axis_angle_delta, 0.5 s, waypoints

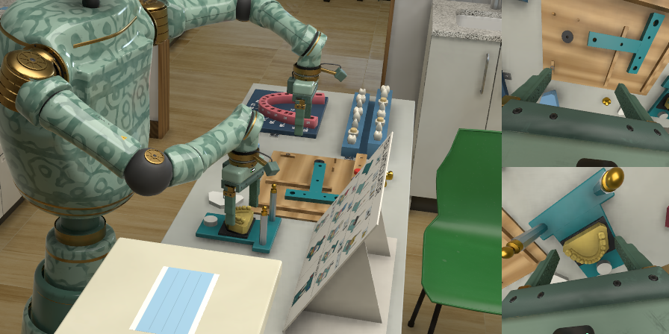R 426 19 60, 3 -1 -100, -12 -99 1, 93. L 439 365 151, 0 0 -100, 18 -98 0, 106. Base. Camera 1062 -1510 974, -34 83 -44, 92 40 4

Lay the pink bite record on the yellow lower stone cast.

right position: -0.5 -10.5 4.9; rotation: 0.61 0.79 0.03 0.5; gripper: 9.0
left position: 0.0 0.0 0.0; rotation: 0.07 0.27 0.96 0.5
base: 0.0 0.0 -0.1
